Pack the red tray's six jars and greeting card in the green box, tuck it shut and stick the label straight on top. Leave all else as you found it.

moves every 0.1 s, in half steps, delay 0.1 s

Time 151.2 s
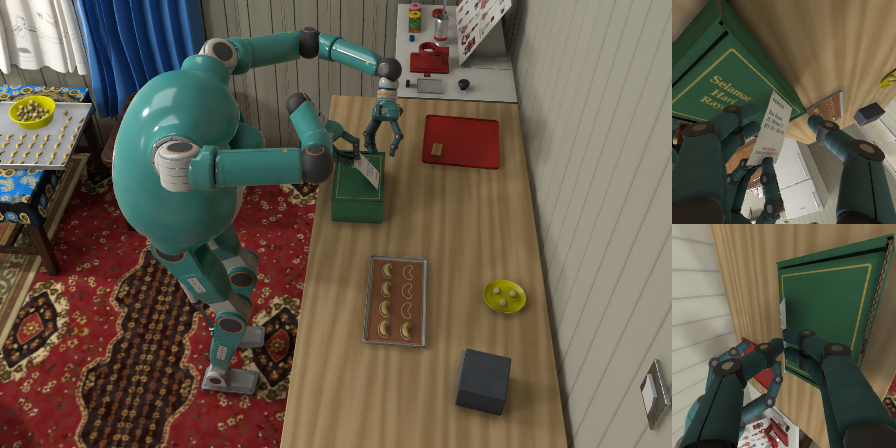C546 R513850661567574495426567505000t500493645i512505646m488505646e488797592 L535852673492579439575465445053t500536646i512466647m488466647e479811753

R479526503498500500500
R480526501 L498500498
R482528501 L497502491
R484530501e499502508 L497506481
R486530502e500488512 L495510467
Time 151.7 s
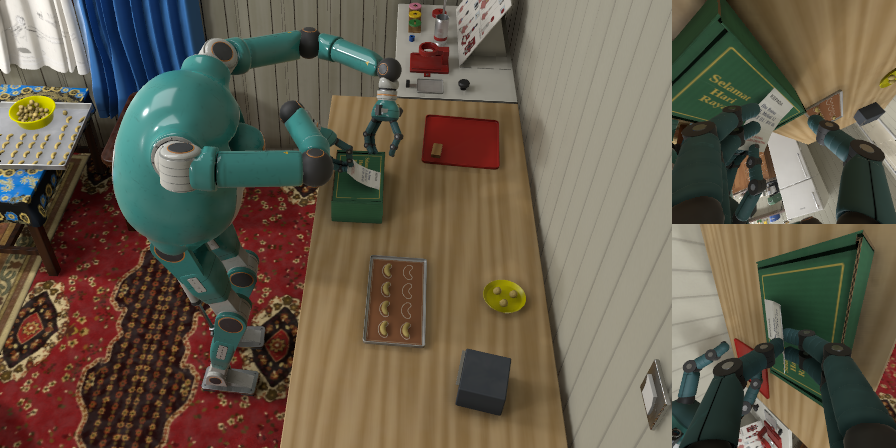C546 R508858662567574495426567505000t500493645i512505646m488505646e488801594 L535853672492579439575465445053t500536646i512466647m488466647e480812752

R490528500e498494510 L493512456
R492524501e499506506 L492516452
R496516499 L496516453
R498508500 L495518455
L497516457
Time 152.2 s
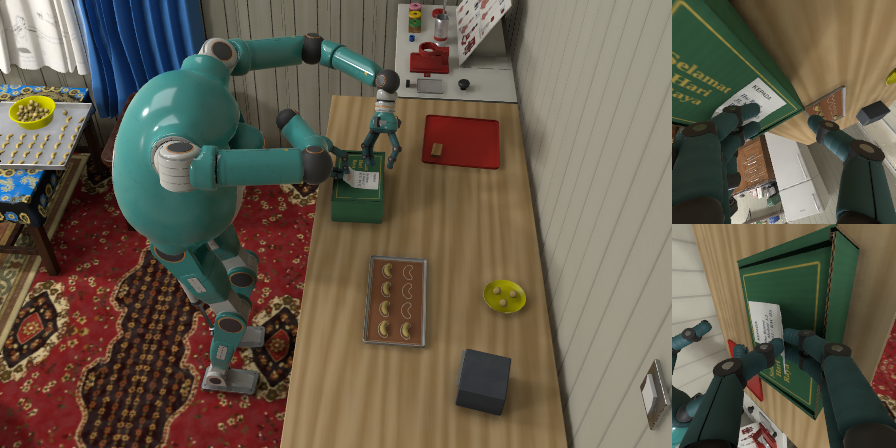C546 R506864662567574495426567505000t500493645i512505646m488506646e488801596 L533856660492579439575465444053t500536646i512466647m488466647e483814746

L496516463
L499518469
L501518482
L501518492
L504514499
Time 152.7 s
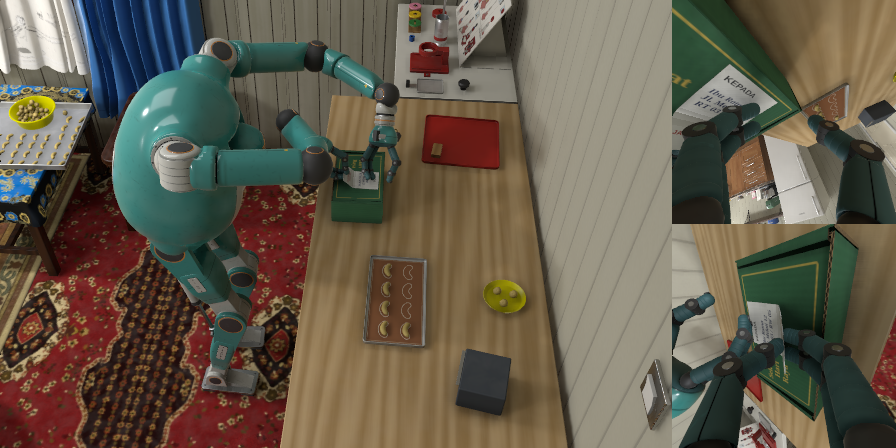C546 R506864662567574495426567505000t500493645i512505646m488506646e488801596 L533861652492579439575465444053t500536646i512466647m488466647e485817741

L508510499
L512508500
L512506500
L506506503i500499501
L495506507
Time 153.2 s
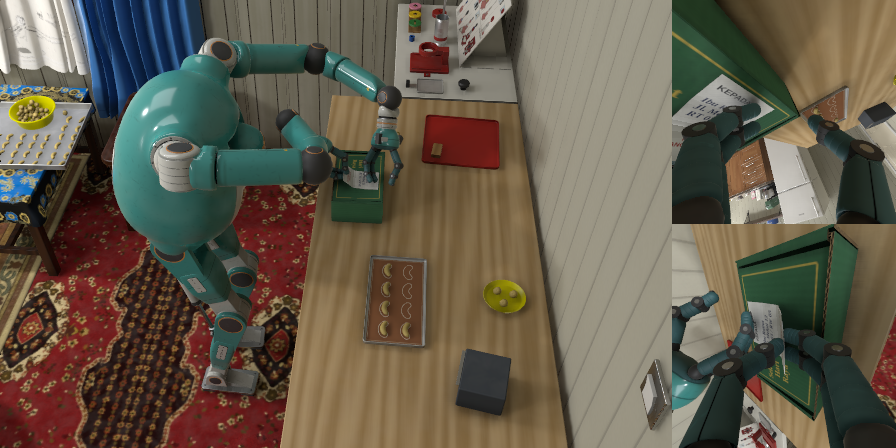C546 R506864662567574495426567505000t500493645i512506646m488505646e488801596 L535862652492579439576465445052t500536646i512467646m488466647e486817739

Rt500513494m500493497 L484506512
L475504514i500496501
L469502513i500494502
L469502513i500492502
L469502515i500492501
